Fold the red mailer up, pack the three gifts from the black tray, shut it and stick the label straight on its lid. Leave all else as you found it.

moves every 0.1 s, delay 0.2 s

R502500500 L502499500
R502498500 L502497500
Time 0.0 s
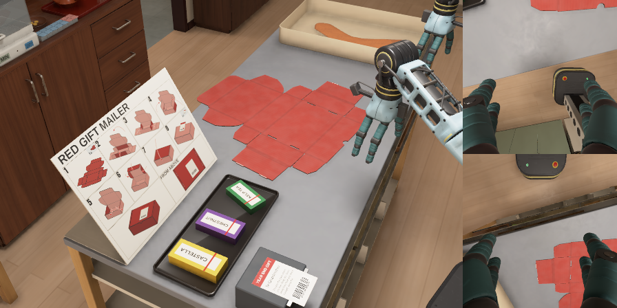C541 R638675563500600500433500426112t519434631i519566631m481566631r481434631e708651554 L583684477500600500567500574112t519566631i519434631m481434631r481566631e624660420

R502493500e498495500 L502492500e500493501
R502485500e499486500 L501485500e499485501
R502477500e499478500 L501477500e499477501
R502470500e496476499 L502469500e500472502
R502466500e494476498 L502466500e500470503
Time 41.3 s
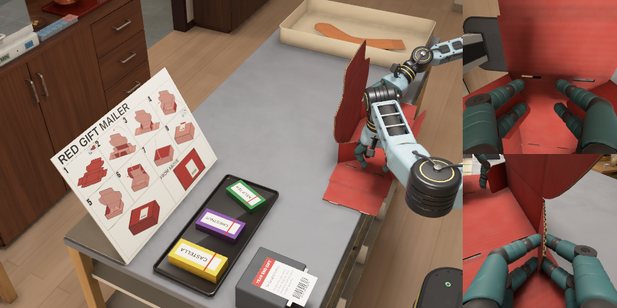C541 R606725571429548449439494579000t519497628i519509630m481504630r481492630e718677601 L595721504515598511410509543040t519528631i519472631m481474631r481528631e594670422

L496466495501475508500e502478490
L493477496498459504500e501483497
L489484496496448500500e501484501
L487490497495440497500e500489506
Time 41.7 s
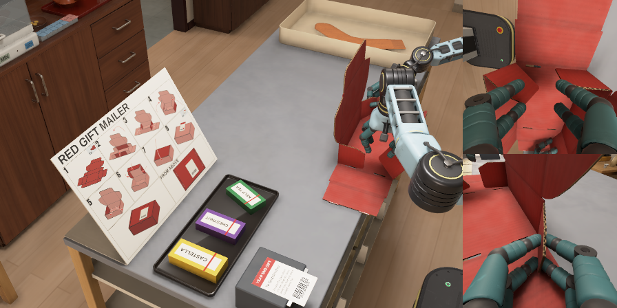C541 R606725571428548449439494579000t519497628i519509630m481504630r481492630e718678601 L594707502502599514403498522040t519528631i519472631m481472631r481528631e595661419

L486494497496437496500
L487498498496436497500
L487501498497437498500
L488503498497440499500
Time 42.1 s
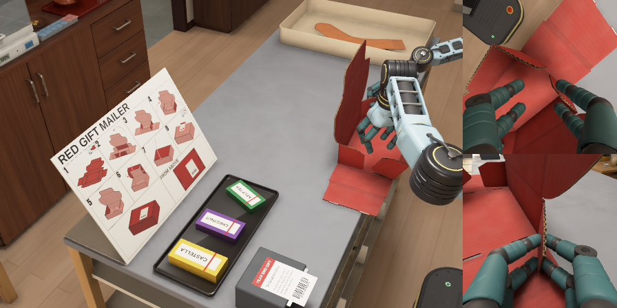C541 R606725571429548449439494579000t519497628i519509630m481504630r481492630e718677601 L591705501498599510406501465040t519528631i519472631m481472631r481528631e595659420

L488504498498446500500
L492504498499462500500
hold
hold
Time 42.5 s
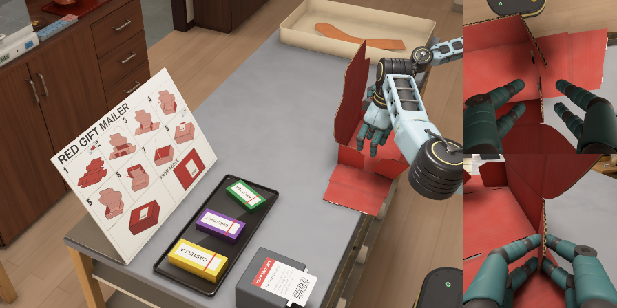C541 R606725571429548449439494579000t519497628i519509630m481504630r481492630e718677601 L587705500494600504446500416040t519528631i519472631m481472631r481528631e595658422

hold
hold
hold
L501513500t500495500i500504500m500505500r500495500
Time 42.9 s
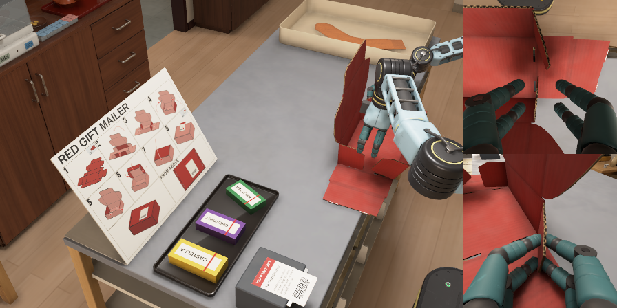C541 R606725571429548449439494579000t519497628i519509630m481504630r481492630e718677601 L587706500494600503457500410040t519528631i519472631m481472631r481528631e595658423

L503524499
L503532499t500495500i500504500r500495500
L502532499t500495500i500504500m500505500r500495500
L500527499t500495500i500504500m500504500r500495500
L500521499t500495500i500504500m500504500r500495500
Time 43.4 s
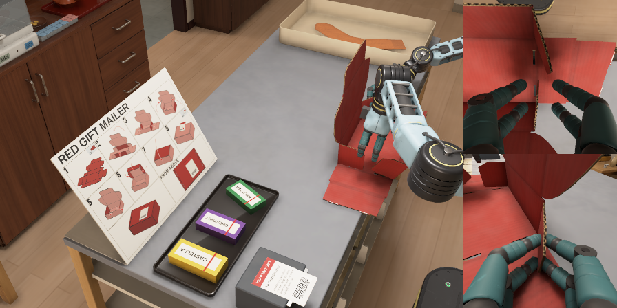C541 R606725571429548449439494579000t519497628i519509630m481504630r481492630e718677601 L588712500494600503457500410030t519523631i519476631m481476631r481524631e594661422

L499513500t500501500i500504500m500504500r500495500
Lt500502500i500504500m500504500r500495500
Li500504500m500504500r500495500
Li500504500m500504500r500495500
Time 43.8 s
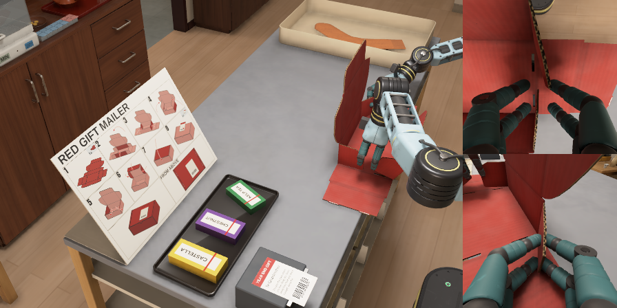C541 R606725571429548449439494579000t519497628i519509630m481504630r481492630e718677601 L588718500494600503457500410022t519519631i519480631m481481631r481519631e594663422

Li500504500m500504500r500495500
Li500504500m500504500r500495500
Li500504500m500504500r500495500
Li500504500m500504500r500495500
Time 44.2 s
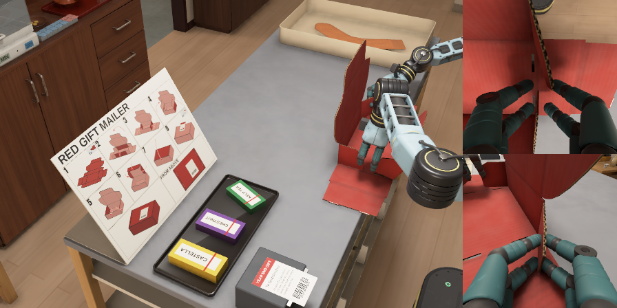C541 R606725571429548449439494579000t519497628i519509630m481504630r481492630e718677601 L588719500494600503457500410020t519521631i519485631m481485631r481513631e594663422

Li500504500m500504500r500495500
Li500498500m500504500r500495500
Lm500504500r500499500
L499501500t500495499i500507498m500507497r500492496
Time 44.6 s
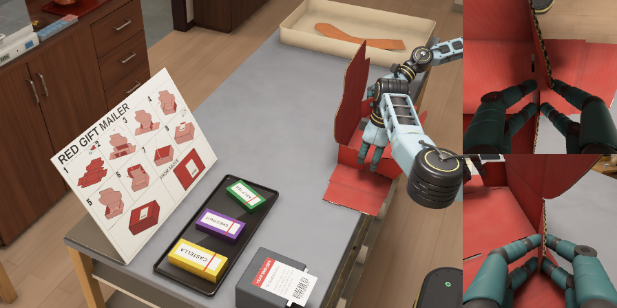C541 R606725571429548449439494579000t519497628i519509630m481504630r481492630e718677601 L588719500494600503457500410015t519521631i519489631m481490631r481507631e594663422

Lt500489496i500517493m500515492r500484491
Lt500485495i500523489m500521488r500477487
Li500516491
Lt500493497i500511494r500479487
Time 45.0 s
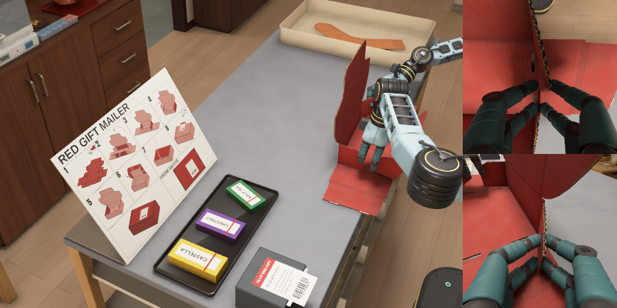C541 R606725571429548449439494579000t519497628i519509630m481504630r481492630e718677601 L588719500494600503457500410006t519516630i519494629m481491631r481506631e594663422

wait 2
L499505506496499499500
L500509512492499499500
L500516517489499499500
L500522518488500500500
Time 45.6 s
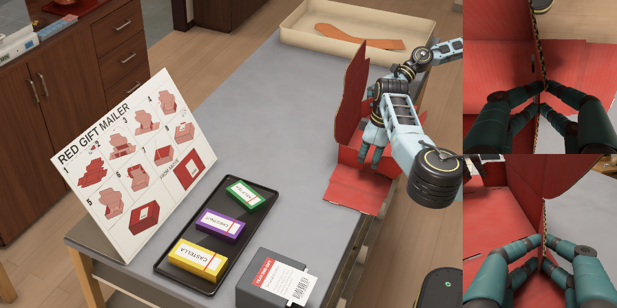C541 R606725571429548449439494579000t519497628i519509630m481504630r481492630e718677601 L588719500494600502457499410000t519513628i519498627m481492630r481505631e594663423

L498527516487500500500
L498529513486499499500
Rt500526482i500459465m500459462r500541464 L499528509488499498500
L500526505492499499500
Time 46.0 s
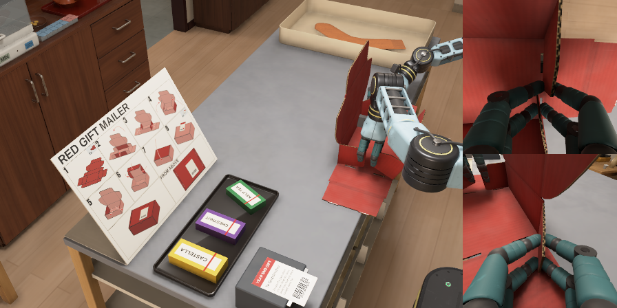C541 R606725571428548449439493579000t518496628i519508630m481505630r481493630e718677601 L588723506494599488457487411000t518513628i519499626m481493629r481506630e595664438

L500521502498501505500
L500517499504503512500m500515493e499498494
L500513498508505517500
L499511498509505518500
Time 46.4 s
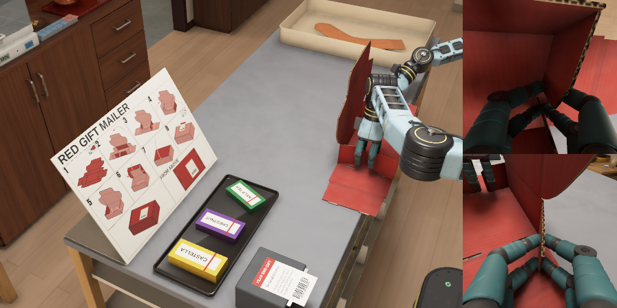C541 R606725571428547449439493579000t519496628i519508629m481505630r481493630e718678601 L588727508493598481458479411000t518513628i519499626m481497626r481509631e596665443

L499510498507504513500
hold
hold
hold
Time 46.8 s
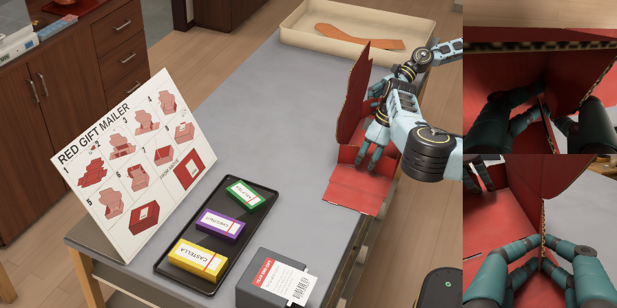C541 R606725571428547449439494579000t519496628i519508629m481505630r481493630e718678601 L589728508472595490458479412000t518514628i519500626m481497627r481510631e595663439

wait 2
R498506498t500514492i500476486m500475484r500524485
R499499498502498495500t500501500i500501500m500501500r500501500 L498510498
R499495499506492492500t500498500i500502500m500502500r500498500 L498511498
R500493501511485488500t500496500i500504500m500503500r500496500
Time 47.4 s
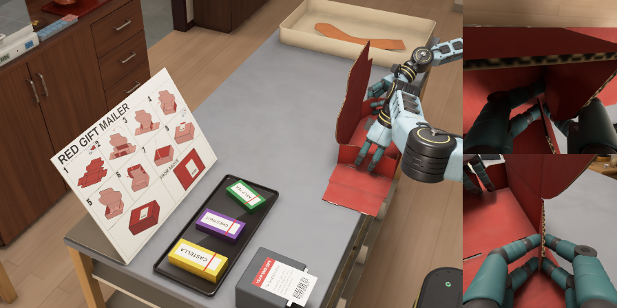C541 R606725571428548449439494579000t519496628i519508629m481505630r481493630e718677601 L589728508471595491458479412000t518514628i519500625m481497627r481510632e595663438

R503493504514478485500t500488501i500510500m500511499r500488500
R508496506516473482500t500477502i500521500m500522499r500480500
R515499503515472482500t500482502i500522500m500518499r500483500
R520499498513474484500m500511500r500490500
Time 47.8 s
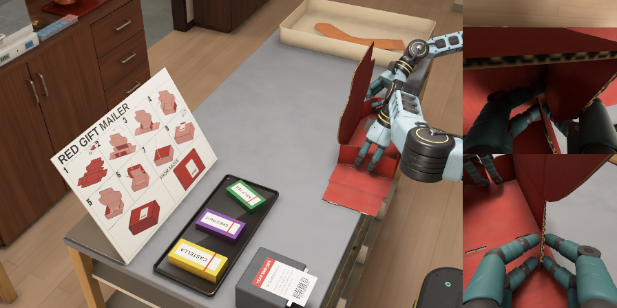C541 R607723571444561444426494567013t519488629i519517630m481514631r481486631e711674601 L589728508472595490458478412000t518514628i519501625m481496627r481510632e595663439

R520499490512482487500i500502500m500503500r500496500
R517499483512490489500t500499500
R512499470515495490500i500493501
R505499459518498490500
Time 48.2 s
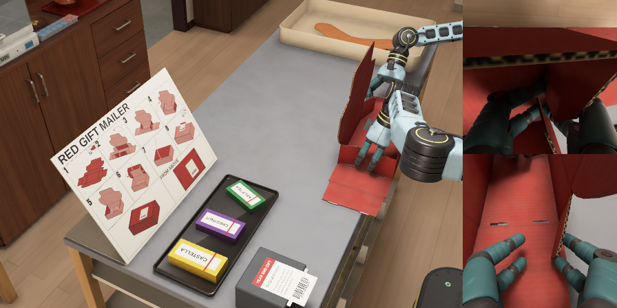C541 R613723571470576443411499546045t519473631i519535630m481528631r481473631e705671600 L589728508472595490458478412000t518514628i519501625m481496627r481510632e595663439

R494498454520499489500i500493500
R483499455521500490500t500499500i500494500
R476498463520500490500e447482482 Le500504499
R474499472518500492500e449483479
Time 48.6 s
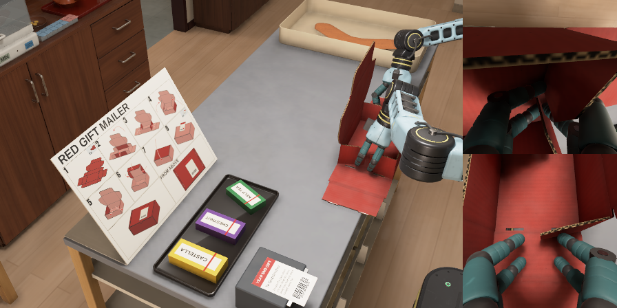C541 R615723559480589459410500544040t519473631i519529631m481528631r481472631e697667599 L589728508472595490458478412000t518514628i519501625m481496627r481510632e595663439

R481499483513500494500
Ri500501500
R495500496503500499500
R499500499500500500500i500503500
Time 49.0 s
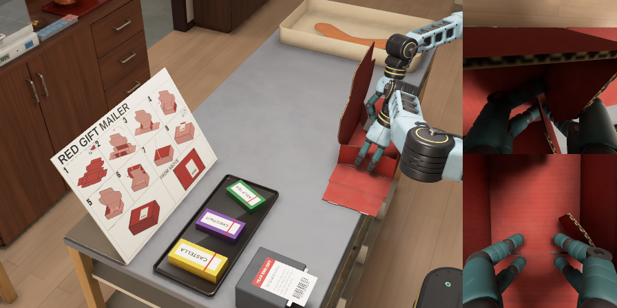C541 R609723552488596474410500544037t519472631i519525631m481528631r481472631e686663594 L589728508472595490458478412000t518514628i519501625m481496627r481510632e595663439

R508500506495500503500
R519500514489500505500i500503500
R530501527484500508500i500503500
R534502537480500509500i500503500
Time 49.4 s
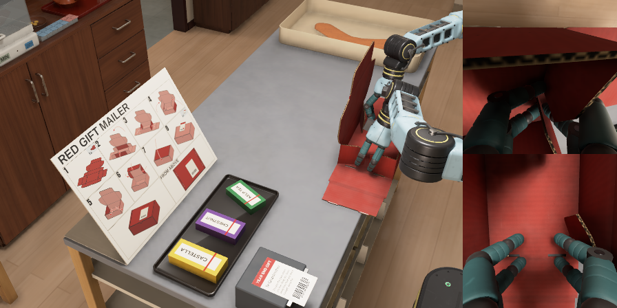C541 R608723551488596476410500544039t519472631i519527631m481528631r481472631e685662594 L589728508472595490458478412000t518514628i519501625m481496627r481510632e595663439

R531502547479500510500i500502500
R527503553480500509500i500499500
R530503552483500508500
R536503545486500507500
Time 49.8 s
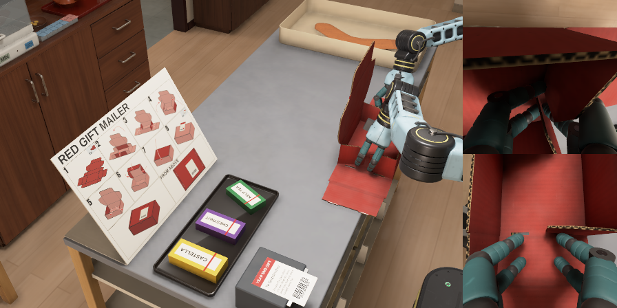C541 R619723563478587455410500544042t519472631i519529631m481528631r481472631e707669601 L589728508472595490458478412000t518514628i519501625m481496627r481510632e595663439

R545502525
R548502504495500502500
R542501485
R529500473
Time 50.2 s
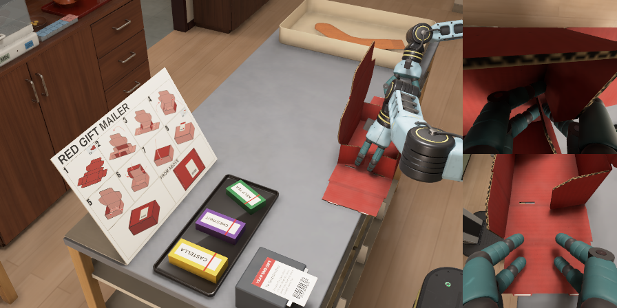C541 R631723576472577443410499544040t519472631i519528631m481528631r481472631e723670601 L589728508472595490458478412000t518514628i519501625m481496627r481510632e595663439

R509500466
R489500465e489500502
R473500478e473501504
R463500493e463502504
